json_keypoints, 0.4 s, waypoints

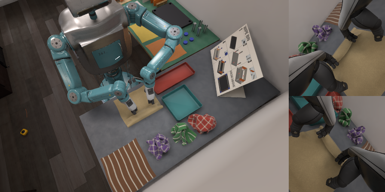R 502 -51 831, -35 -7 -93, 92 18 -36, 60, tips 15 9 124, 21 84 125, 4 84 125. L 504 90 831, -35 8 -93, -91 20 36, 60, tips 15 -9 124, 21 -84 125, 4 -84 125. Base. Camera 912 -132 1781, -40 19 -90, 51 86 -5
{"right": {"points": [544.2, -41.7, 942.9, 465.8, -58.1, 845.0, 538.8, -43.3, 816.6], "thumb": [14.5, 9.3, 124.4], "index": [21.2, 84.1, 125.2], "middle": [4.0, 84.0, 125.2]}, "left": {"points": [545.5, 80.5, 943.3, 467.1, 97.8, 845.6, 539.9, 81.9, 817.0], "thumb": [14.8, -9.3, 124.3], "index": [21.4, -84.0, 125.3], "middle": [4.1, -84.3, 125.4]}, "base": [0.0, 0.0, 0.000]}

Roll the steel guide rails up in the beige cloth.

{"right": {"points": [518.8, -51.8, 942.9, 450.4, -62.9, 838.3, 519.9, -52.7, 817.4], "thumb": [14.6, 12.6, 124.4], "index": [21.2, 81.1, 125.2], "middle": [4.0, 81.6, 125.3]}, "left": {"points": [520.5, 88.9, 942.8, 451.7, 100.9, 838.7, 520.2, 89.7, 817.5], "thumb": [14.8, -12.6, 124.3], "index": [21.4, -81.1, 125.3], "middle": [4.1, -82.3, 125.5]}}
